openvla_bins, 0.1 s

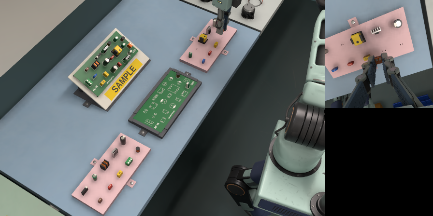R 222 -301 1545, 0 59 81, 60 -65 47, 15. Base. Camera 1158, 0 -59 -81

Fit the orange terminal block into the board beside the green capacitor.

119 136 116 128 143 149 15 128 128 128
